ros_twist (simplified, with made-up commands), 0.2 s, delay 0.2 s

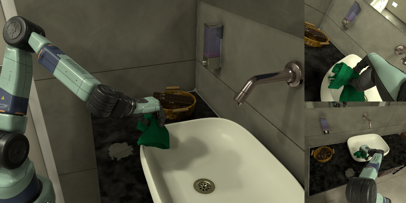R 411 318 200, 19 34 -92, 46 80 39, 10, tips 17 26 125, 21 50 126, 7 50 127, -13 48 121, -27 49 109. Camera 829 -441 729, -44 77 -46, 88 47 -5

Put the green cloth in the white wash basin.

twist: {linear: {x: 0.225, y: -0.038, z: -0.032}, angular: {x: 0.05, y: -0.03, z: 0.00}}
gripper: {position: 0.000}
thumb: {thumb_x: 0.000, thumb_y: 0.000, thumb_z: 0.000}
index: {index_x: 0.000, index_y: 0.000, index_z: 0.000}
middle: {middle_x: 0.000, middle_y: 0.000, middle_z: 0.000}
ring: {ring_x: 0.000, ring_y: 0.000, ring_z: 0.000}
little: {little_x: 0.000, little_y: 0.000, little_z: 0.000}
